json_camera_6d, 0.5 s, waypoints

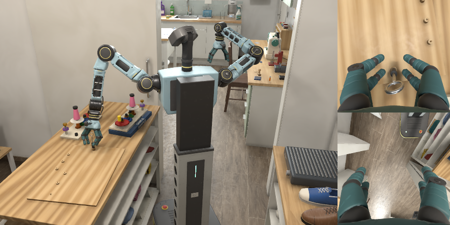R 345 -367 2100, 1 90 43, -97 11 -21, 112, tips 19 -66 131, 19 66 131, -19 66 131, -19 -66 131. L -448 175 1743, -12 99 1, -96 -11 27, 38, tips 19 27 131, 19 -27 131, -19 -27 131, -19 27 131. Base. Camera 979, -1 -90 -43
{"right": {"position": [0.345, -0.367, 2.100], "rotation": [0.232, 0.419, -0.878, -0.973, 0.107, -0.206], "gripper": 0.112, "thumb": [0.019, -0.066, 0.131], "index": [0.019, 0.066, 0.131], "middle": [-0.019, 0.066, 0.131], "ring": [-0.019, -0.066, 0.131]}, "left": {"position": [-0.448, 0.175, 1.743], "rotation": [-0.268, -0.024, -0.963, -0.956, -0.114, 0.269], "gripper": 0.038, "thumb": [0.019, 0.027, 0.131], "index": [0.019, -0.027, 0.131], "middle": [-0.019, -0.027, 0.131], "ring": [-0.019, 0.027, 0.131]}, "base": [0.000, 0.000, 0.000]}

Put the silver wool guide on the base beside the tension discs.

{"right": {"position": [0.346, -0.367, 2.100], "rotation": [0.232, 0.419, -0.878, -0.973, 0.107, -0.206], "gripper": 0.112, "thumb": [0.019, -0.066, 0.131], "index": [0.019, 0.066, 0.131], "middle": [-0.019, 0.066, 0.131], "ring": [-0.019, -0.066, 0.131]}, "left": {"position": [-0.448, 0.177, 1.744], "rotation": [-0.269, -0.023, -0.963, -0.956, -0.116, 0.269], "gripper": 0.039, "thumb": [0.019, 0.027, 0.131], "index": [0.019, -0.028, 0.131], "middle": [-0.019, -0.026, 0.131], "ring": [-0.019, 0.027, 0.131]}, "base": [0.000, 0.000, 0.000]}
